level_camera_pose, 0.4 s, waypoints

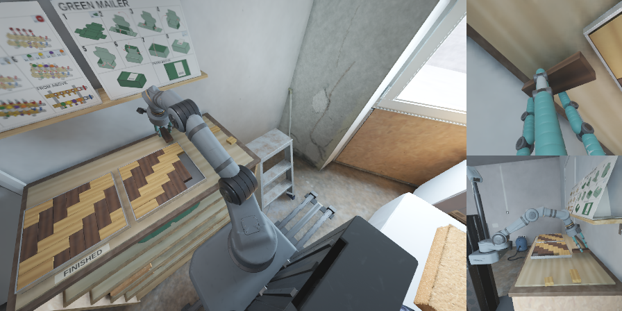R -411 588 715, -28 89 36, 54 46 -70, 52. Base. Camera 659, 0 75 66, 100 0 0
R397647429472589536554546430052 B500500500

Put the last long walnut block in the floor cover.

R409641415472589536555546430042
